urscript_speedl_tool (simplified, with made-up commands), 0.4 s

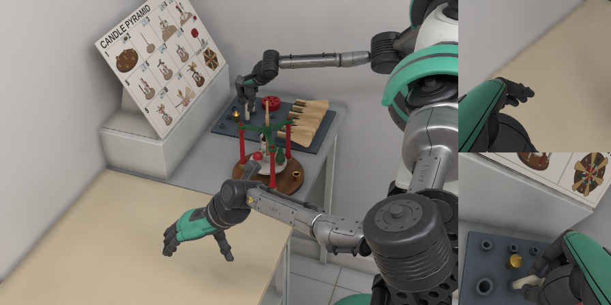R 1 1002 1492, 0 100 0, -60 0 80, 3, tips 15 32 125, 16 56 126, 7 43 73, -10 40 66, -21 39 59. L -102 848 754, 1 100 0, 94 -1 -35, 96, tips 15 12 123, 21 -106 124, 4 -106 125, -13 -107 122, -28 -104 102. Base. Camera 1075, -3 62 78, 100 6 0

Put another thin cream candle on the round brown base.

right: speedl(in_tool([0.000, 0.000, -0.016, 0.00, 0.00, 0.00]), a=5)
right: rq_move(254)
right: set_thumb([0.002, 0.009, -0.002])
right: set_index([0.003, -0.007, -0.003])
right: set_middle([0.000, 0.000, -0.006])
right: set_ring([0.000, 0.000, -0.006])
right: set_little([0.002, 0.003, -0.008])
left: speedl(in_tool([0.000, 0.000, 0.000, 0.00, 0.00, 0.00]), a=5)
left: rq_move(0)
left: set_thumb([0.000, 0.000, 0.000])
left: set_index([0.000, 0.000, 0.000])
left: set_middle([0.000, 0.000, 0.000])
left: set_ring([0.000, 0.000, 0.000])
left: set_little([0.000, 0.000, 0.000])
set_base([0.000, 0.000, 0.000])
